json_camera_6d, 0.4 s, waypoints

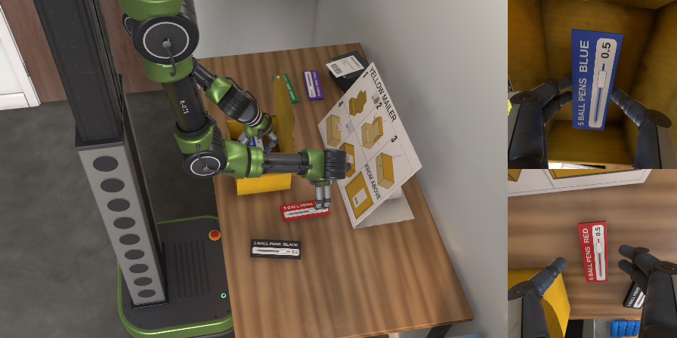R 184 70 1678, -1 61 79, 19 78 -60, 72, tips 0 -45 146, 12 44 147, -12 44 147. L 12 -59 1811, -1 62 78, 99 -12 10, 49, tips 0 32 145, 12 -33 147, -12 -33 146. Base. Camera 1445, 0 -62 -79
{"right": {"position": [0.184, 0.070, 1.678], "rotation": [0.982, -0.146, 0.123, 0.190, 0.776, -0.602], "gripper": 0.072, "thumb": [0.000, -0.045, 0.146], "index": [0.012, 0.044, 0.147], "middle": [-0.012, 0.044, 0.147]}, "left": {"position": [0.012, -0.059, 1.811], "rotation": [-0.158, -0.776, 0.611, 0.987, -0.118, 0.104], "gripper": 0.049, "thumb": [0.000, 0.032, 0.145], "index": [0.012, -0.033, 0.147], "middle": [-0.012, -0.033, 0.146]}, "base": [0.000, 0.000, 0.000]}

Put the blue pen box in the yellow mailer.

{"right": {"position": [0.184, 0.071, 1.678], "rotation": [0.982, -0.146, 0.123, 0.190, 0.776, -0.602], "gripper": 0.072, "thumb": [0.000, -0.046, 0.145], "index": [0.012, 0.044, 0.147], "middle": [-0.012, 0.044, 0.147]}, "left": {"position": [0.012, -0.034, 1.840], "rotation": [-0.166, -0.775, 0.610, 0.986, -0.124, 0.111], "gripper": 0.034, "thumb": [0.000, 0.029, 0.145], "index": [0.012, -0.031, 0.147], "middle": [-0.012, -0.031, 0.146]}, "base": [0.000, 0.000, 0.000]}
